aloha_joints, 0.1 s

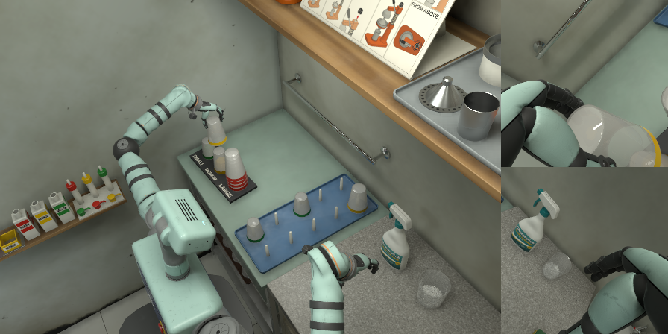R joints 111 95 -56 112 139 -116 85, 411 -297 439, 0 0 -100, 100 0 0, 81, tips 13 -10 103, 18 89 104, 3 90 105. L joints 101 116 -91 79 135 -74 7, 423 616 300, 0 -2 -100, -100 -6 0, 52, tips 13 -7 105, 18 -72 105, 3 -71 105. Torso joints 254. Base. Camera 5 -737 1478, 26 64 -72, 87 -48 -12
[1.762, 2.019, -1.583, 1.384, 2.351, -1.291, 0.128, 0.64, 0.013, -0.007, 0.105, 0.018, -0.072, 0.105, 0.003, -0.071, 0.105, 1.937, 1.662, -0.983, 1.954, 2.420, -2.024, 1.477, 1.00, 0.013, -0.010, 0.103, 0.018, 0.089, 0.104, 0.003, 0.090, 0.105, 0.254, 0.000, 0.000, 0.000]

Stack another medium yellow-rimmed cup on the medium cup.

[1.679, 2.017, -1.654, 1.397, 2.275, -1.095, 0.118, 0.46, 0.014, -0.020, 0.104, 0.018, -0.062, 0.104, 0.003, -0.068, 0.104, 1.937, 1.663, -0.983, 1.955, 2.421, -2.024, 1.477, 1.00, 0.013, -0.010, 0.103, 0.018, 0.089, 0.104, 0.003, 0.090, 0.105, 0.254, 0.000, 0.000, 0.000]
